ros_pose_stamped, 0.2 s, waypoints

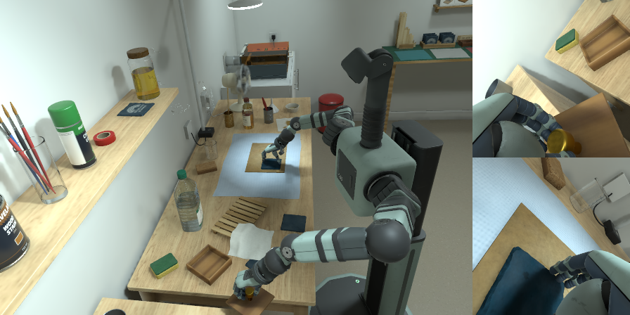R 259 -616 809, -4 -4 -100, 80 -61 0, 81, tips 13 -8 104, 18 86 105, 3 87 105, -11 87 102. L 527 254 950, -1 0 -100, -92 40 1, 20, tips 13 -23 105, 17 -56 105, 3 -55 104, -10 -52 102. Base. Camera 570 905 1858, -7 -84 -54, -98 15 -10
right_pose: {position: {x: 0.2588, y: -0.6163, z: 0.8089}, orientation: {x: 0.896, y: 0.444, z: -0.028, w: 0.011}}
right_gripper: {position: 0.0806}
right_thumb: {thumb_x: 0.0125, thumb_y: -0.0081, thumb_z: 0.1040}
right_index: {index_x: 0.0177, index_y: 0.0861, index_z: 0.1049}
right_middle: {middle_x: 0.0031, middle_y: 0.0866, middle_z: 0.1055}
right_ring: {ring_x: -0.0106, ring_y: 0.0869, ring_z: 0.1018}
left_pose: {position: {x: 0.5271, y: 0.2539, z: 0.9502}, orientation: {x: 0.548, y: -0.837, z: -0.002, w: 0.005}}
left_gripper: {position: 0.0205}
left_thumb: {thumb_x: 0.0127, thumb_y: -0.0226, thumb_z: 0.1046}
left_index: {index_x: 0.0170, index_y: -0.0562, index_z: 0.1049}
left_middle: {middle_x: 0.0034, middle_y: -0.0551, middle_z: 0.1041}
left_ring: {ring_x: -0.0102, ring_y: -0.0524, ring_z: 0.1022}
base: {forward: 0.0000, left: 0.0000, turn_left: 0.000}

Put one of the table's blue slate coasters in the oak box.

right_pose: {position: {x: 0.2631, y: -0.6176, z: 0.8090}, orientation: {x: 0.878, y: 0.479, z: -0.025, w: -0.001}}
right_gripper: {position: 0.0802}
right_thumb: {thumb_x: 0.0131, thumb_y: -0.0086, thumb_z: 0.1039}
right_index: {index_x: 0.0177, index_y: 0.0862, index_z: 0.1049}
right_middle: {middle_x: 0.0031, middle_y: 0.0860, middle_z: 0.1054}
right_ring: {ring_x: -0.0106, ring_y: 0.0868, ring_z: 0.1018}
left_pose: {position: {x: 0.5269, y: 0.2539, z: 0.9505}, orientation: {x: 0.548, y: -0.837, z: -0.002, w: 0.005}}
left_gripper: {position: 0.0057}
left_thumb: {thumb_x: 0.0146, thumb_y: -0.0408, thumb_z: 0.0993}
left_index: {index_x: 0.0174, index_y: -0.0425, index_z: 0.1004}
left_middle: {middle_x: 0.0038, middle_y: -0.0515, middle_z: 0.1029}
left_ring: {ring_x: -0.0102, ring_y: -0.0526, ring_z: 0.1022}
